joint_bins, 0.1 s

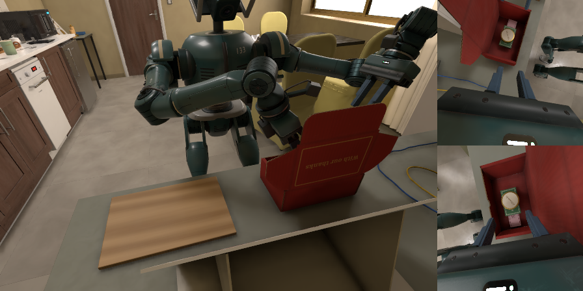R joints 84 5 -64 68 -91 88 -32, 520 87 921, -2 46 -89, 100 5 0, 64. L joints 69 58 -34 92 -77 107 -46, 466 301 985, 11 -49 -86, -99 -14 -4, 30. Torso joints 254. Base. Camera 929 -158 1241, -82 12 -56, 18 98 -4

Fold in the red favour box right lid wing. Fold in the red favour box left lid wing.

124 138 138 134 130 132 124 70 143 120 112 117 121 135 122 70 128 128 128 128
